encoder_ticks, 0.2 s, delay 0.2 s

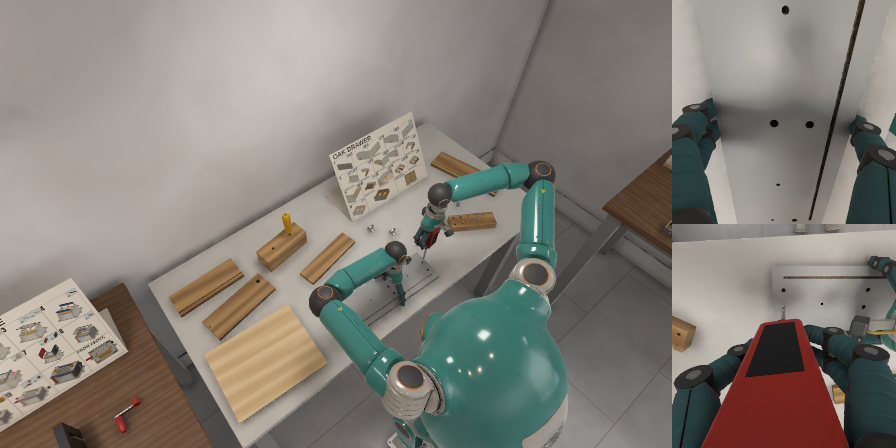R joints 114 81 -85 123 104 -82 -25, 411 -221 180, 0 0 -100, 0 100 0, 35, tips 0 -27 145, 12 24 146, -12 26 146. L joints 100 25 -82 95 -98 81 -92, 408 -60 19, -1 0 -100, -100 5 1, 119, tips 0 71 147, 12 -66 147, -12 -66 147. Torso joints 428. Base. Camera -72 534 1403, 48 -36 -80, -62 -79 -2
3347,2973,1086,3451,3230,1109,1768,35,0,-27,145,12,24,146,-12,26,146,3190,2338,1113,3128,932,2968,1004,119,0,71,147,12,-66,147,-12,-66,147,428,0,0,2048

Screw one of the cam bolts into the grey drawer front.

3333,2969,1079,3453,3215,1122,1772,20,0,16,120,12,-10,130,-12,-9,131,3191,2338,1110,3132,925,2966,1009,105,0,14,148,12,-25,149,-12,-25,148,428,0,0,2048
